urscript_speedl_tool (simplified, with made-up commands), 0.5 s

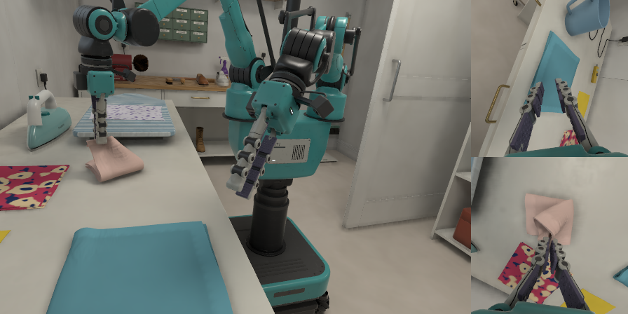R -315 234 713, -6 100 6, 60 8 -79, 3. L 27 197 423, -36 77 -53, -42 -64 -64, 26. Camera 1136, 3 35 94, 100 -8 0

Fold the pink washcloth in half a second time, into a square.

right: speedl(in_tool([0.013, 0.169, 0.019, 0.00, 0.00, 0.00]), a=5)
right: rq_move(244)
left: speedl(in_tool([0.000, 0.000, 0.000, 0.00, 0.00, 0.00]), a=5)
left: rq_move(197)
